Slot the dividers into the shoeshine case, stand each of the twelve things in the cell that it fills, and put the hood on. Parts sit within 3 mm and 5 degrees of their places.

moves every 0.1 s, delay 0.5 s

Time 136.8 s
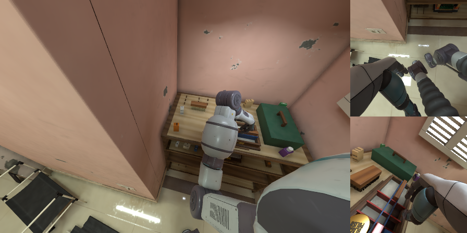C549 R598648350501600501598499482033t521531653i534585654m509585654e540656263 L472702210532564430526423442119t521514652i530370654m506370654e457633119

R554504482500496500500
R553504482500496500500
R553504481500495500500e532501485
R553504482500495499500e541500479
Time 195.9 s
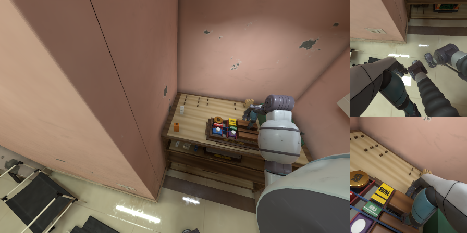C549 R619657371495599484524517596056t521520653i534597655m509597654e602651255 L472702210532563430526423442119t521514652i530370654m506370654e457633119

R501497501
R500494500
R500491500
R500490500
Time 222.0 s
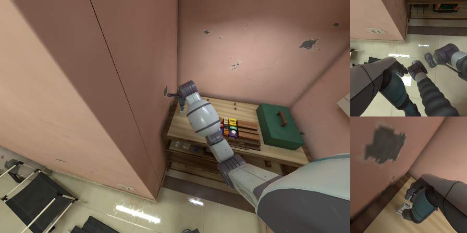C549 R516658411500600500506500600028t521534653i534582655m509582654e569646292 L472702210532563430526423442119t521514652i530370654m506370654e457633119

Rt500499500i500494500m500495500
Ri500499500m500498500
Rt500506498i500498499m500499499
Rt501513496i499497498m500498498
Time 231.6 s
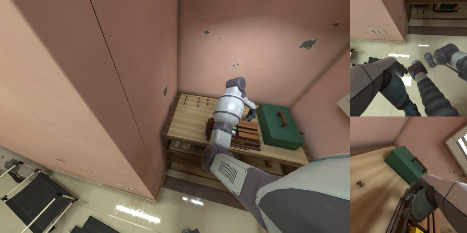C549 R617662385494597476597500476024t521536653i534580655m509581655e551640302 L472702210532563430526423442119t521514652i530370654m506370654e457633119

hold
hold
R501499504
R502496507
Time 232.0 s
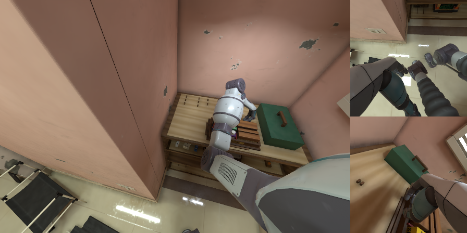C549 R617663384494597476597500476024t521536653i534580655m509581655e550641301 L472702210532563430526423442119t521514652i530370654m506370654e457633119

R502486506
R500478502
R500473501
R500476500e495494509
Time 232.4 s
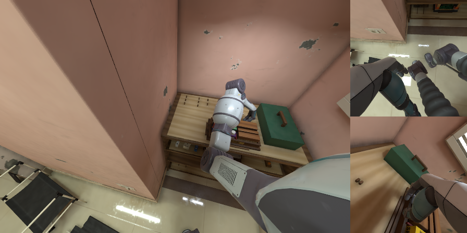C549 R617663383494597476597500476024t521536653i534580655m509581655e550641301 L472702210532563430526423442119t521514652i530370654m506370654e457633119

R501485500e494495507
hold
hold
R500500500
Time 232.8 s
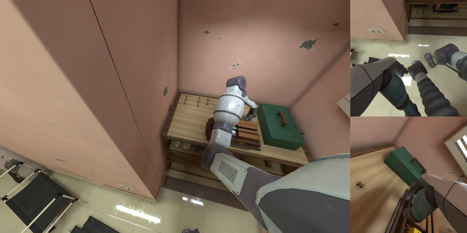C549 R617658385494597476597500476024t521536653i534580655m509581655e551639303 L472702210532563430526423442119t521514652i530370654m506370654e457633119

hold
R500504500
R500511500
R500518499
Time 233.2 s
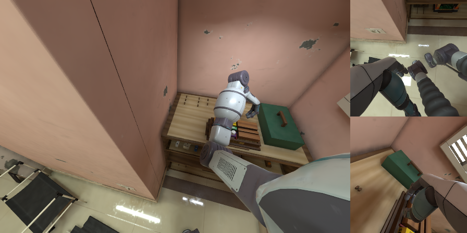C549 R617652385494597476597500476024t521536653i534580655m509581655e550637306 L472702210532563430526423442119t521514652i530370654m506370654e457633119

R500521499
R500521498
R500518498
R500512498
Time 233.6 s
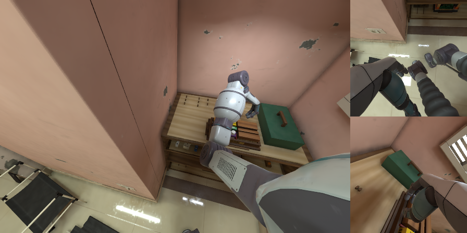C549 R617653385494597476597500476024t521536653i534580655m509581655e549637306 L472702210532564430526423442119t521514652i530370654m506370654e457633119

R499505498
R499501497
R499500497
R500500497
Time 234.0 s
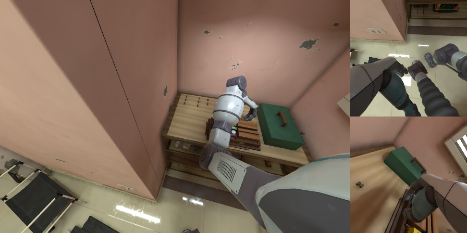C549 R617661385494597476597500476024t521536653i534580655m509581655e549639304 L472702210532563430526423442119t521514652i530370654m506370654e457633119

R500500497
R500500497
hold
R500499502
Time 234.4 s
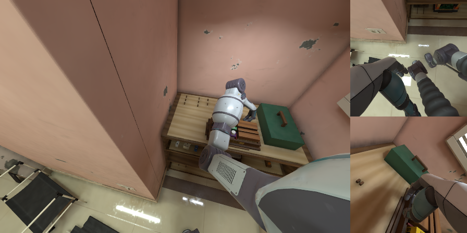C549 R617663384494597476597500476024t521536653i534580655m509581655e548640302 L472702210532563430526423442119t521514652i530370654m506370654e457633119

R501499506m501500500
R502492507
R501482504
R500474502
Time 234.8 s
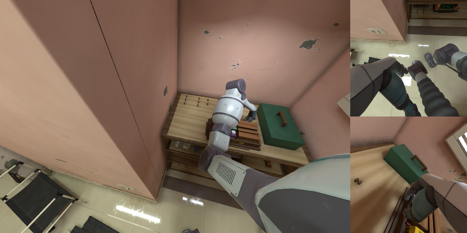C549 R617663383494597476597500476024t521536653i534580655m509581655e548641301 L472702210532563430526423442119t521514652i530370654m506370654e457633119

R499473500e498494508
R500480500e494494508
R500490500e494496505
R500498500e497498501
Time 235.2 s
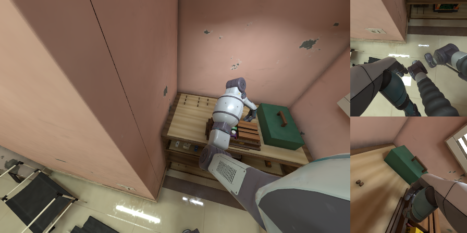C549 R617661384494597476597500476024t521536653i534580655m510581655e548640302 L472702210532563430526423442119t521514652i530370654m506370654e457633119

hold
hold
R503491499e493496505
R509481499501500499500t500498500i500502500m499501500e489491510
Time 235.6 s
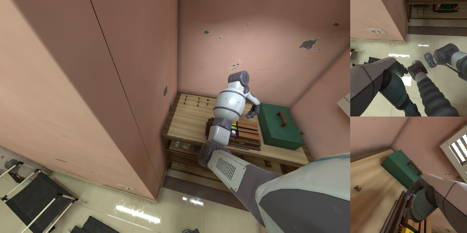C549 R617651385494597477597500476024t521536653i534580655m510581655e547637306 L472702210532563430526423442119t521514652i530370654m506370654e457633119

R523479497503500499500t500495500i500505500m499505500e499492510
R539486494505500499500
R550493492506500498500m500503500
R554495492506500498500
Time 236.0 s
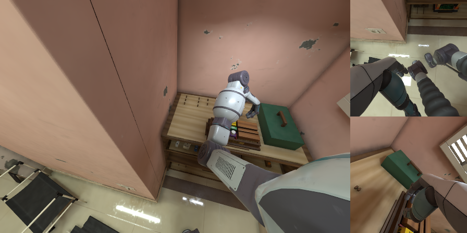C549 R617652385494597476597500476024t521536653i534580655m510581655e547637306 L472702210532563430526423442119t521514652i530370654m506370654e457633119

R553497492506500498500
R552496492506500498500
R551496491507500498500
R551496491507500498500
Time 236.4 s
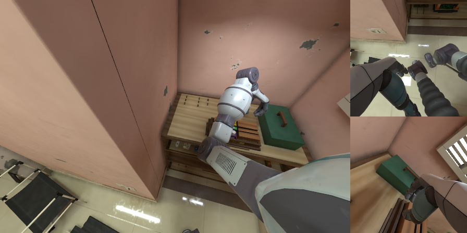C549 R629645383495598481597500476033t521531653i534585655m509585655e548634309 L472702210532563430526423442119t521514652i530370654m506370654e458633119

R551496492507500498500
R549496493506500498500
R539498494505500498500
R527499495504500499500
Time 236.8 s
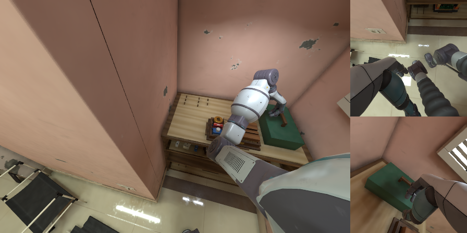C549 R652643380497599490597500476034t521531653i534585655m509585655e561635310 L472702210532563430526423442119t521514652i530370654m506370654e457633119

R514499498
R505499499
hold
hold
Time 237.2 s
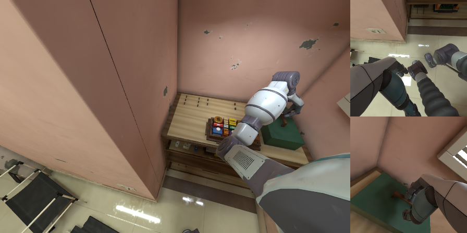C549 R671642377499600498597501476034t521531653i534585655m509585655e571634310 L472702210532564430526423442119t521514652i530370654m506370654e457633119

R500508500500501499500
R500515500t500503500i500498500m500498500
R500520500t500506500i500494500m500495500
R500517501m500495500
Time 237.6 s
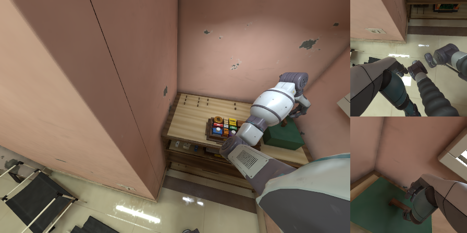C549 R675642377499600500597501476034t521531653i534585655m509585655e574633310 L472702210532563430526423442119t521514652i530370654m506370654e457633119

R500511500t500505500i500494500m500495500
R500504500t500504500i500494500m500495500
Rt500504500m500495500
Rt500502499i499498499m500499499
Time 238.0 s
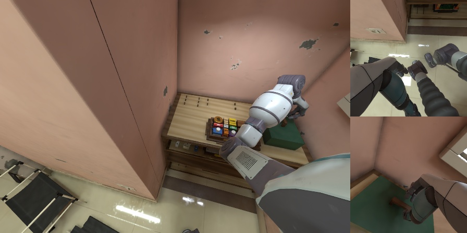C549 R675645377500600500597500475032t521532653i534584655m509584655e573634309 L472702210532563430526423442119t521514652i530370654m506370654e457633119

Rt501509497i499495498m500495498
Rt502518495i498490497m500492497
Rt502523493i498488497m499489496
Rt502522493i498488496
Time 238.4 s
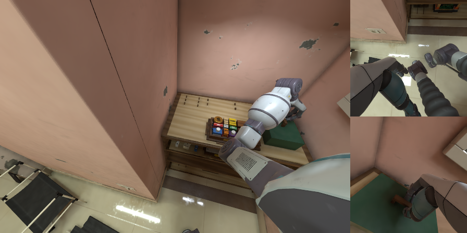C549 R675649377500600500597500475018t521539653i534576655m509578655e572635307 L472702210532563430526423442119t521514652i530370654m506370654e457633119

R500500500m499490496
hold
hold
R500490500
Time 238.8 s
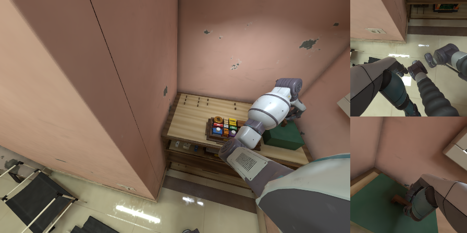C549 R675649377500600500597500475011t522542652i533574654m509574654e572635307 L472702210532563430526423442119t521514652i530370654m506370654e457633119

R500479500
R499461500500499500500
R495451499500497500500
R483450497500491500500e500496504
R471460495500483500500
R462476493500478500500
R459486493500476500500
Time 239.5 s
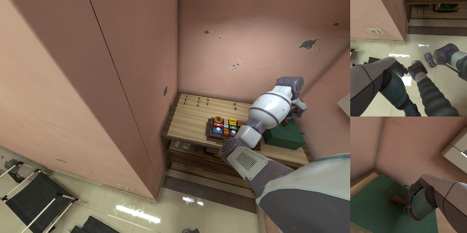C549 R675646377500600500597500475010t521543653i533573654m509574654e572634308 L472702209532563430526423442119t521514652i530370654m506370654e457633119

R457494493499475500500
R457496493500475501500
R458496493500475501500
R458496493500475501500
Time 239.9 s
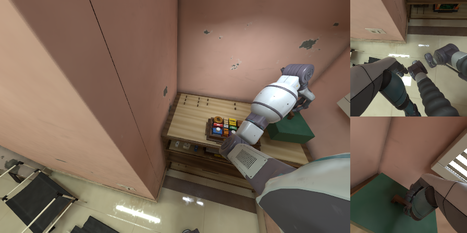C549 R669628376500600500599500487010t521543653i533573654m509574654e572633310 L472702210532563430526423442119t521514652i530370654m506370654e457633119

R458496493500475501500
R458496493500475501500e491513479
R458496493500475501500
R459496492500475501500
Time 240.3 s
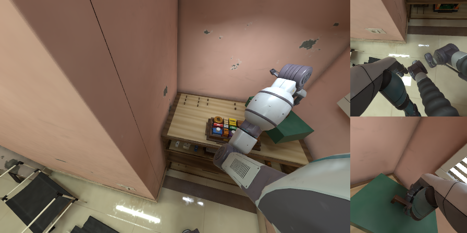C549 R652624373501600500598499520010t521543653i533573654m509574654e565640302 L472702210532563430526423442119t521514652i530370654m506370654e457633119

R458496493500475501500
R458496493499476501500
R458496493499476501500
R458496493500475501500
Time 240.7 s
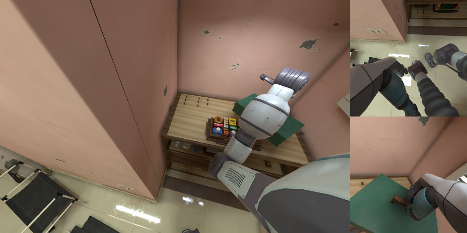C549 R636623371501600501585499552010t521543653i533573654m509574654e559646293 L472702210532563430526423442119t521514652i530370654m506370654e457633119

R459497493500475501500
R461499494500477501500
R472507496500483502500e504507484
R483515498499490502500e513509478
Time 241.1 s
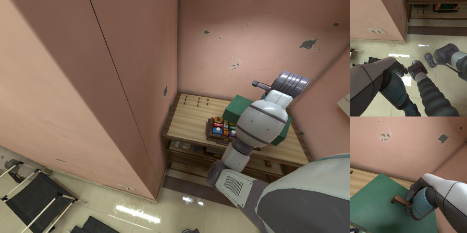C549 R619622368501600500563499578010t521543653i533573654m509574654e556649286 L472702210532563430526423442119t521514652i530370654m506370654e457633119

R495513499e513507483
R499505500500499501500e505503493
hold
hold
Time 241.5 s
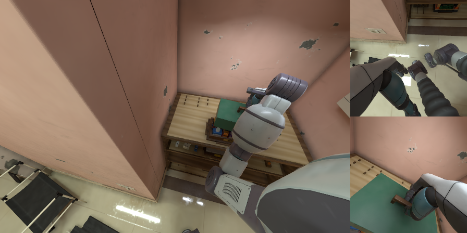C549 R601621365501600501531499595010t521543653i533573654m509574654e554652279 L472702210532563430526423442119t521514652i530370654m506370654e457633119

hold
R500505499500501499500e504503492
R500512499e508506482
R500520499500501499500e515509473
